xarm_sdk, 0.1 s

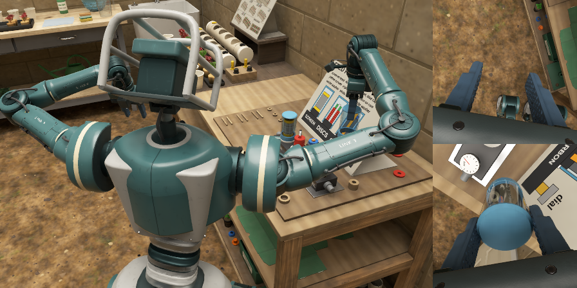R 442 -445 278, 0 -1 -100, 99 -14 1, 56. L 406 272 235, 34 0 -94, 0 -100 0, 51. Base. Camera -613 -270 834, 81 20 -55, 22 -98 -4
right.set_servo_cartesian([442.2, -445.5, 278.3, 179.7, 0.6, 82.2])
right.set_gripper_position(432)
left.set_servo_cartesian([406.0, 271.6, 234.8, -179.8, -19.8, 0.0])
left.set_gripper_position(395)
base.move(0.0, 0.0, 0.0)

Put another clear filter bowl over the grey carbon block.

right.set_servo_cartesian([449.0, -388.9, 296.3, 179.7, 0.6, 91.2])
right.set_gripper_position(375)
left.set_servo_cartesian([405.9, 271.8, 234.6, -179.8, -19.9, 0.1])
base.move(-0.1, -0.1, 0.0)
